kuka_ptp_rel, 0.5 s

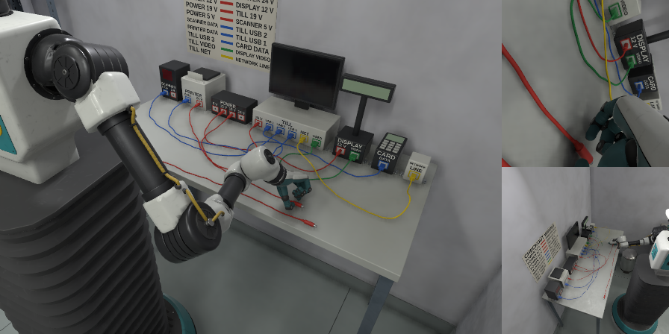R joints -20 40 103 -4 -56 26, 348 -513 4, -9 -46 -88, 98 -18 0, 12, tips 18 27 106, 18 66 108, 6 43 74, -10 40 66, -21 39 60. Torso joints 433. Base. Camera -416 -669 695, 75 30 -59, 40 -92 3

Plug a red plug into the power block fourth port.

PTP_REL {A1 0.29, A2 -0.66, A3 -0.83, A4 -0.41, A5 0.63, A6 -0.34}
GRIP(2.1)
SET_thumb({thumb_x 0.0, thumb_y 3.8, thumb_z 0.1})
SET_index({index_x 1.2, index_y -7.6, index_z 0.0})
